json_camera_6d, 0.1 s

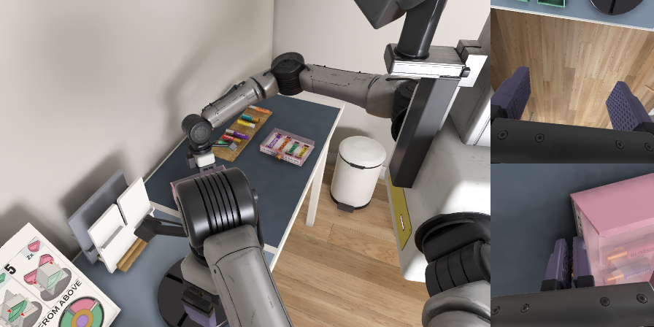R -125 44 1126, 10 84 53, 43 45 -79, 7. L -33 173 503, 0 73 69, 47 -61 64, 94. Base. Camera 834, -1 -73 -68
{"right": {"position": [-0.125, 0.044, 1.126], "rotation": [0.899, -0.306, 0.314, 0.426, 0.446, -0.787], "gripper": 0.007}, "left": {"position": [-0.033, 0.173, 0.503], "rotation": [-0.884, -0.322, 0.338, 0.467, -0.607, 0.643], "gripper": 0.094}, "base": [0.000, 0.000, 0.000]}

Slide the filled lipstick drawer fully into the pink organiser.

{"right": {"position": [-0.129, 0.036, 1.130], "rotation": [0.899, -0.306, 0.313, 0.426, 0.445, -0.787], "gripper": 0.008}, "left": {"position": [-0.033, 0.173, 0.503], "rotation": [-0.884, -0.322, 0.338, 0.467, -0.607, 0.643], "gripper": 0.094}, "base": [0.000, 0.000, 0.000]}
